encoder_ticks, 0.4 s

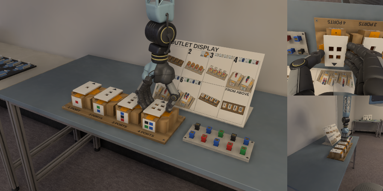R joints 26 70 0 106 -10 4 -119, 565 -244 92, 1 -1 -100, -23 97 -1, 65, tips 0 -45 176, 30 43 178, 0 43 178, -30 43 178. Torso joints 852. Camera -120 -791 577, 66 60 -46, 68 -74 1
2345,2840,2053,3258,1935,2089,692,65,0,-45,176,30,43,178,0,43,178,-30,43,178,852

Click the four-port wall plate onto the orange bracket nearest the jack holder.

2345,2839,2053,3259,1935,2089,692,70,0,-48,176,30,46,178,0,45,178,-30,45,178,852
